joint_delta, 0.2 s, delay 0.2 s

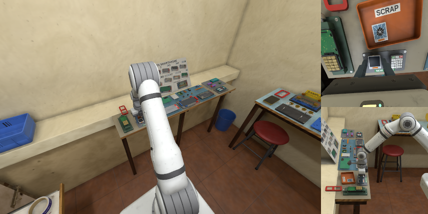R joints 13 44 96 0 41 -10, 616 -133 26, -1 0 -100, -6 -100 0, 44. Torso joints 484. Camera -6 103 712, 63 -42 -65, -55 -83 0

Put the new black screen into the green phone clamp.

R500500499500501500488
